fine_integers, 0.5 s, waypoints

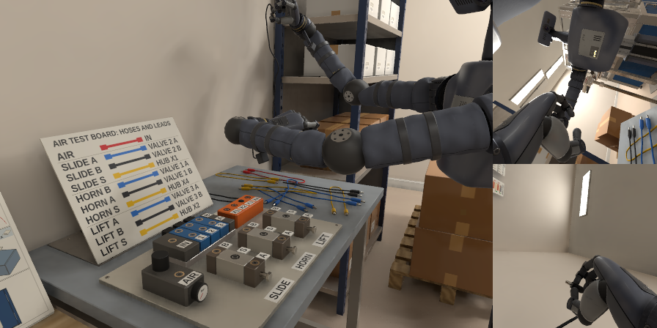R 618 -363 1438, 84 55 -5, -39 66 64, 0, tips 18 36 106, 19 56 107, 7 45 63, -10 43 56, -22 42 51. L 471 -103 1052, -46 -72 -52, 76 -2 -64, 13, tips 18 -27 106, 17 -67 107, 6 -43 74, -9 -40 66, -21 -39 60. Base. Camera 448 938 1251, 18 -95 -25, -98 -19 0
61839,-36301,143783,1007,17117,9676,0,1794,3624,10564,1881,5647,10731,668,4464,6303,-1025,4275,5610,-2194,4155,5062,47110,-10336,105239,16030,21493,-14965,1269,1784,-2734,10610,1747,-6658,10746,605,-4348,7411,-949,-4023,6615,-2090,-3915,5998,0,0,0

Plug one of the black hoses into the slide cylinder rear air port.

61814,-36260,143797,985,17109,9689,0,1999,5362,9695,2301,3762,9236,670,4472,6304,-1060,4220,5593,-2153,4156,5051,47099,-10294,105250,16028,21489,-14965,1248,1704,-2737,10546,1742,-6666,10749,611,-4341,7498,-949,-4016,6603,-2145,-3946,5951,0,0,-1
